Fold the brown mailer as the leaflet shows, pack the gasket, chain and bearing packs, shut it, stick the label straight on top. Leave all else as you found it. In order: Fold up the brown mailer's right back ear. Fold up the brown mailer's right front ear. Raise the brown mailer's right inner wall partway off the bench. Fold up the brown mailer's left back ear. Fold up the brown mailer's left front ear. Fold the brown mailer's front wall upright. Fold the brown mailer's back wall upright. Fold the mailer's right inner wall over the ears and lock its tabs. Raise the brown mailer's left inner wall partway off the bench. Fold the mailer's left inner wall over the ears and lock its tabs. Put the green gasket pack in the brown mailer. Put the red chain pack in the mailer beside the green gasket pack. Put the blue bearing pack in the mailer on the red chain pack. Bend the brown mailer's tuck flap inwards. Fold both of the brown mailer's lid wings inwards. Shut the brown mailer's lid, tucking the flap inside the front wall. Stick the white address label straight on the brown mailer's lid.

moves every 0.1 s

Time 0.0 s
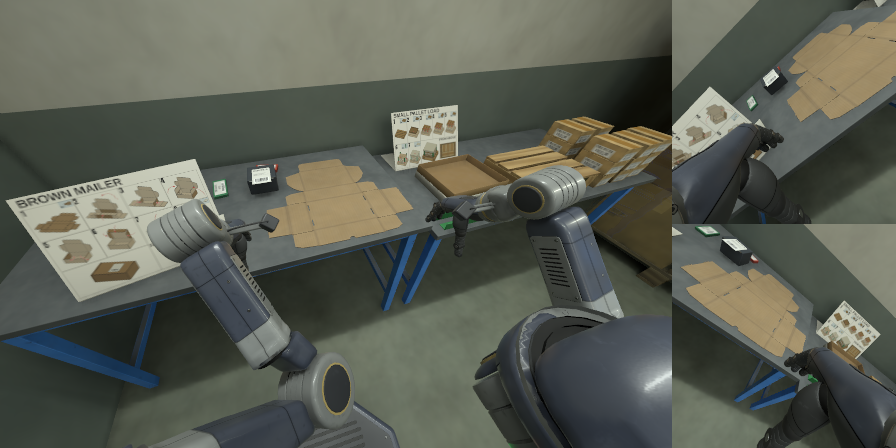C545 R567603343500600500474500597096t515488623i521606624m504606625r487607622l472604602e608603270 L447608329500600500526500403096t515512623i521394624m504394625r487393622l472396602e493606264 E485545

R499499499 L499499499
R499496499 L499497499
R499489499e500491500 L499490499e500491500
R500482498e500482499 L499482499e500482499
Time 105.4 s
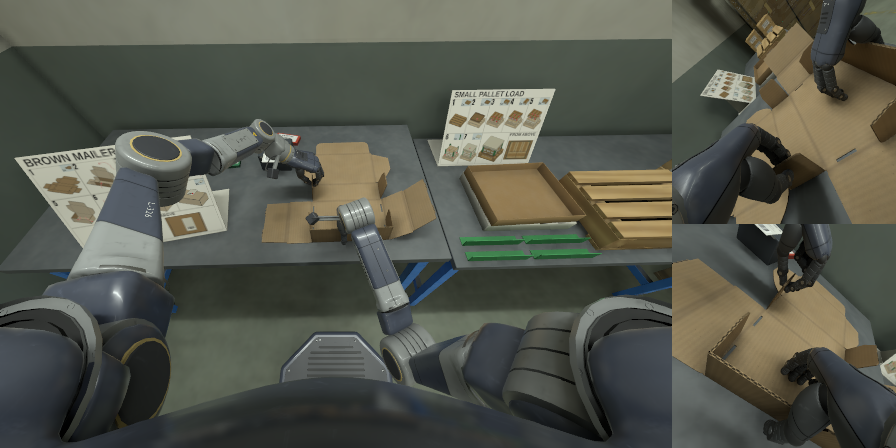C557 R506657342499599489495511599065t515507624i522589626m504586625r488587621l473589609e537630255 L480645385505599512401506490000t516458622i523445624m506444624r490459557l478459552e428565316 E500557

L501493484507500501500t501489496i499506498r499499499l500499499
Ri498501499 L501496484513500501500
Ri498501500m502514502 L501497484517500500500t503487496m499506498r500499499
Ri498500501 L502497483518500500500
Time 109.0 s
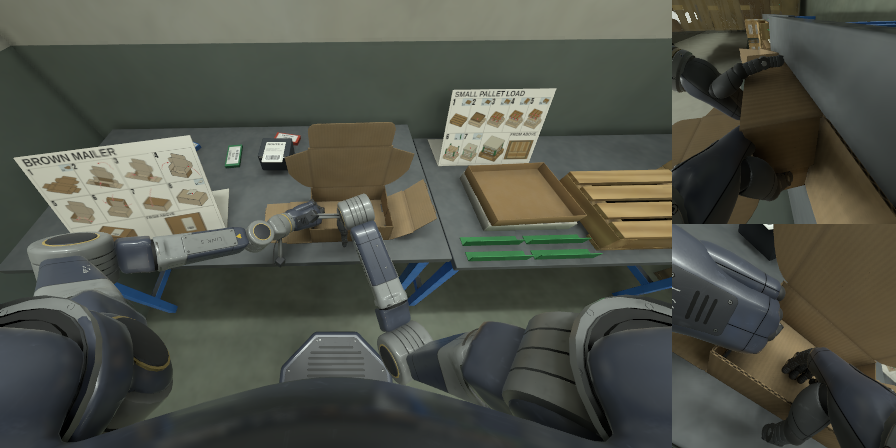C558 R507655341501599484496516599074t515502625i521591625m504591625r488591622l473590609e536629256 L481653360501557582401509495000t513459623i523446625m507445624r490457556l478458551e394588285 E500557

R500472499i500503500m500505500l500505498e485494510
R499459498t500497500r500503500
R500451497t500499500i500499500m500499500r500501500
R512457499501495500500t500501500i500499500m500499500
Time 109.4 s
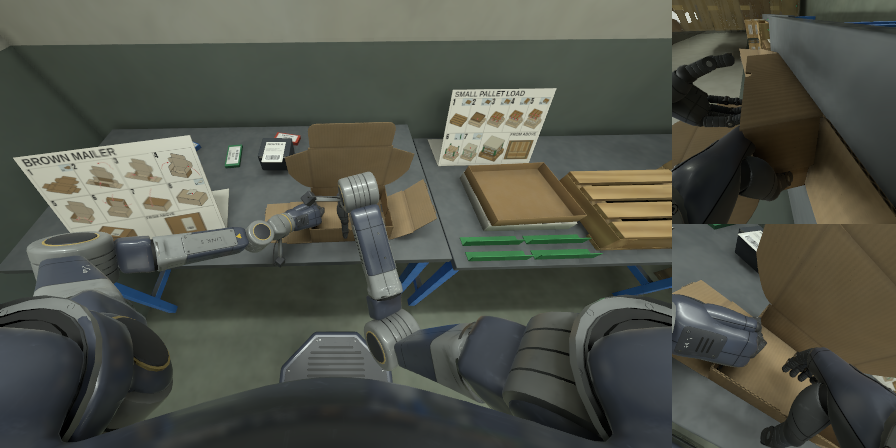C558 R507637340501599484495516599080t515499624i521594625m504594625r488595622l473594607e529626261 L481653360501557582401509495000t513459623i523446625m507445624r490457556l478458551e394588285 E500557

R524469500502490501500t500503500i500498500m500498500r500498500l500499500
R534481501504486502500t500505500i500498500
R540488502505483503500t500503500m500498500l500499500
R543492502505483503500t500505500i500498500r500498500
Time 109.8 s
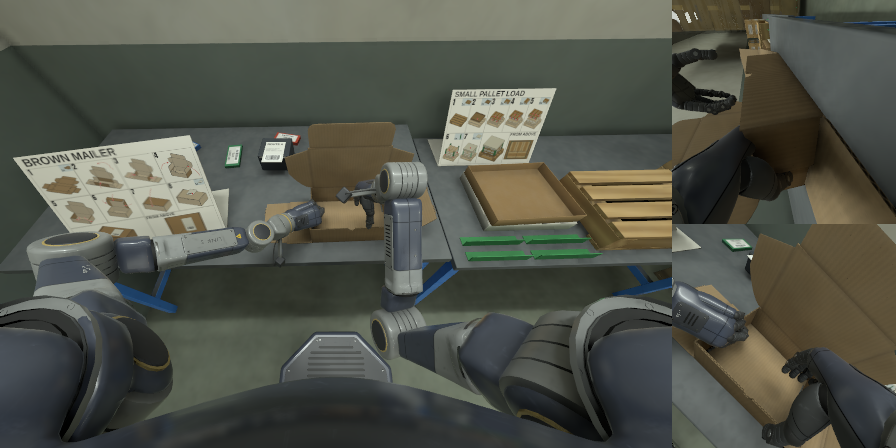C558 R523629341500600491472509596073t515503624i521592625m504592625r488593622l474589609e532626265 L481653360501557582401509495000t513459623i523446625m507445624r490457556l478458551e394588285 E500557

R543493502506483503500t500502500i500498500m500498500r500498500l499501500
R542493503506482503500t500504500i500498500r500497500
R542494504506482502500t500501500m500498500l499501500
R542494505506483502500t500503500i500499500m500499500r500497500e508493522
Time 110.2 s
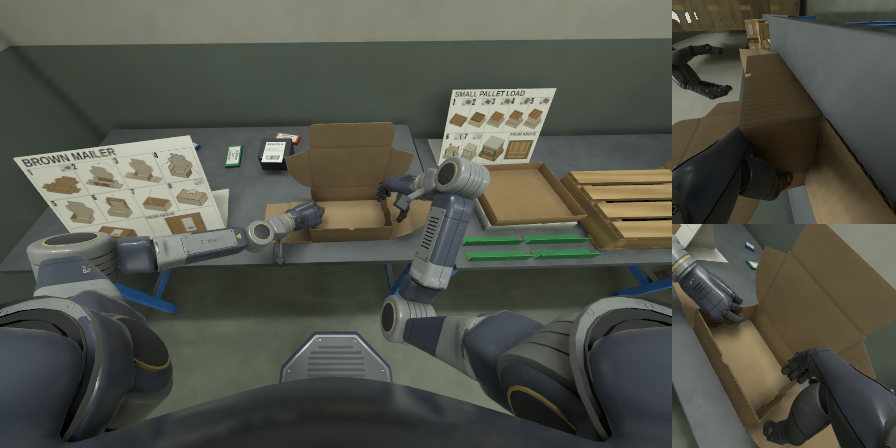C558 R541626343498600500448499585068t515507624i521590625m504590625r488590622l472590609e538626269 L481653360501557582401509495000t513459623i523446625m507446624r490457556l478458551e393588285 E500557

R542494505505483502500t500508500i500496500m500498500r500496500l500498500
R542494506505482503500t500501500m500495500
R541496507506482503500t500505500i500497500m500497500r500497500l500498500
R536499508505483503500t500498500i500498500m500496500
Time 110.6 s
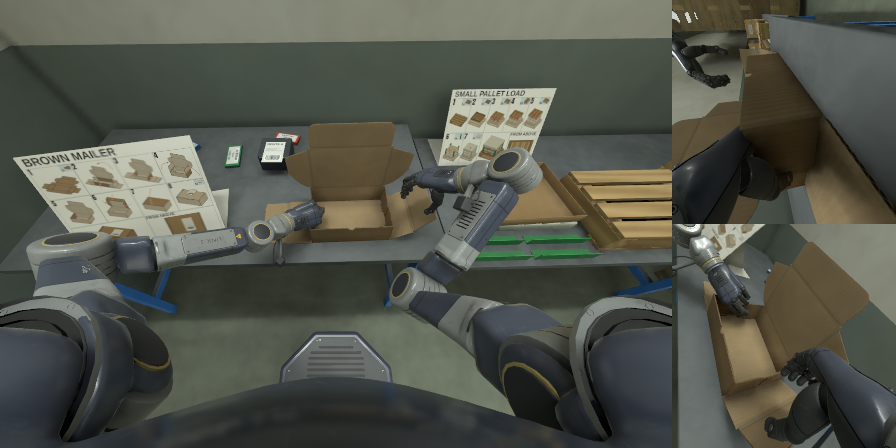C558 R559624346492599507427489568059t515512624i521586625m504587625r488586622l473588609e544621281 L481653359501557582401509495000t513459623i523446625m507446624r490457556l478458551e393587285 E500557

R529500508503484503500t500499500i500499500m500499500l500498500e538494514
R526501508502483503500i500498500m500498500r500499500e553497504
R527504507501483503500t500501500i500499500e555494501
R526505508501483504500t500503500i500499500r500498500l500499500e550489503
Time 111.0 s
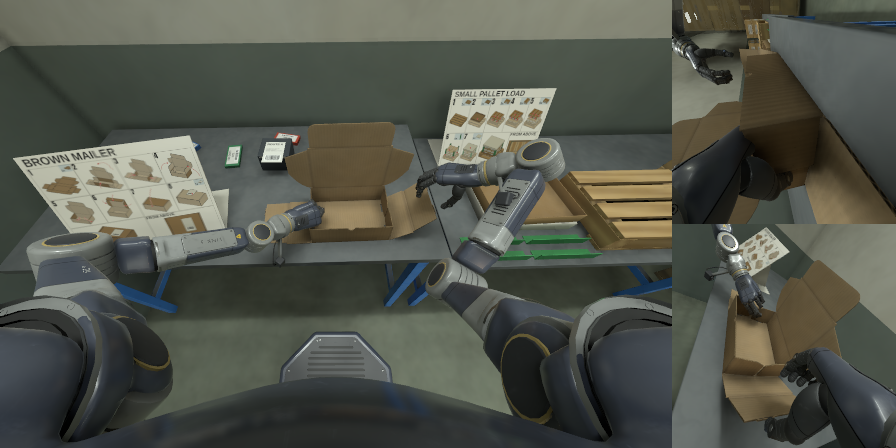C558 R570625349485599506413484546059t515511624i521584625m504585625r488585622l473586609e564619285 L481653359501557582401509495000t513459623i523447625m507446624r490457556l478458551e393588285 E500557

R526506509501482504500t500508500i500496500m500498500r500498500e545484505
R526506510502482504500t500502500i500498500m500499500l500499500e541479508
R525505510502482504500t500506500i500496500m500497500r500498500l500498500e537474510
R523506510501482504500t500497500i500499500l500499500e534469513
